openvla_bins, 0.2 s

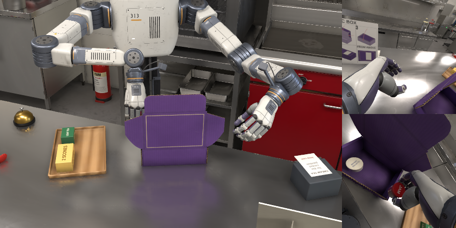R -112 15 1505, -3 75 66, 10 65 -75, 33, tips 16 24 124, 21 74 126, 4 69 125, -12 67 122, -27 69 109. L 215 42 1303, -72 54 44, 14 -51 85, 40, tips 15 -19 124, 21 -74 125, 3 -74 125, -12 -75 122, -27 -77 110. Camera 921, 1 -86 -52

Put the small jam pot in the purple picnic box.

163 123 134 129 131 130 47 128 128 128 128 128 128 128 128 128 128 128 128 128 128 128 128 128 128 128 128 128 107 128 128 128 128 128 128 128 128 128 128 128 128 128 128 128
